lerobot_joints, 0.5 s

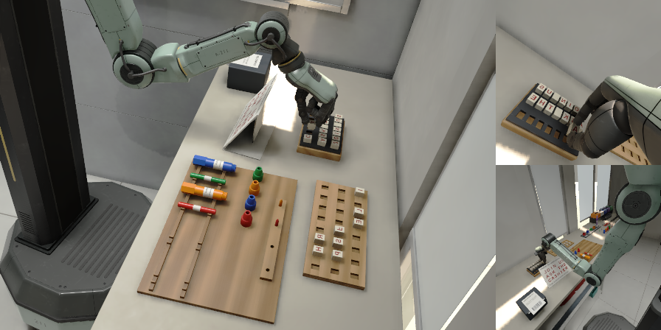R joints -16 13 108 -7 -81 10, 636 149 81, 5 1 -100, 100 8 5, 5, tips 19 40 148, 21 74 150, 9 54 76, -13 52 67. Torso joints 638. Base. Camera 767 -869 805, -20 72 -67, 93 36 11
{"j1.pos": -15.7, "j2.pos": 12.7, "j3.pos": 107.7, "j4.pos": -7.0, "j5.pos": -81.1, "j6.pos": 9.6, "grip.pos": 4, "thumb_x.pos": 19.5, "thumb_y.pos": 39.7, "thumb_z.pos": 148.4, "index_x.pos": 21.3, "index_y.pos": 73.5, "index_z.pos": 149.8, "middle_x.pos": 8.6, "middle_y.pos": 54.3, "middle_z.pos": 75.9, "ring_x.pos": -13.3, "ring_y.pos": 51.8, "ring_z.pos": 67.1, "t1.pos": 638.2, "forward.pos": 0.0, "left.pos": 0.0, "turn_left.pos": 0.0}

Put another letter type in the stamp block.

{"j1.pos": -14.6, "j2.pos": 11.9, "j3.pos": 107.4, "j4.pos": -5.5, "j5.pos": -79.6, "j6.pos": 7.6, "grip.pos": 0, "thumb_x.pos": 20.4, "thumb_y.pos": 50.5, "thumb_z.pos": 145.1, "index_x.pos": 22.9, "index_y.pos": 62.3, "index_z.pos": 146.5, "middle_x.pos": 8.6, "middle_y.pos": 54.5, "middle_z.pos": 76.0, "ring_x.pos": -13.3, "ring_y.pos": 51.9, "ring_z.pos": 67.0, "t1.pos": 638.1, "forward.pos": 0.0, "left.pos": 0.0, "turn_left.pos": 0.0}
